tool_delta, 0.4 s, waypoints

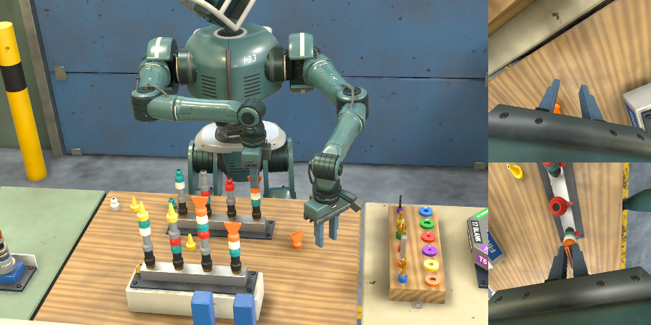R -27 1016 1612, -1 100 0, 16 0 99, 11. L 146 1073 1423, -1 100 -1, -78 -1 -63, 36. Base. Camera 1179, -3 51 86, 100 6 0

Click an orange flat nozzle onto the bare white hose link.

R501500518500500500495 L501500501500500500500 B500500500
